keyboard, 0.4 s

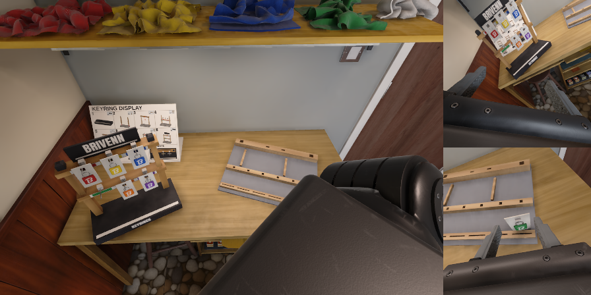R 354 713 434, 11 65 76, 99 0 -14, 61. L -304 558 27, -12 30 95, 71 69 -13, 110. Base. Head -45 46. Camera 825, 0 72 70, 100 0 0

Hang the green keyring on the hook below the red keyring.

R> d1 f9 w11
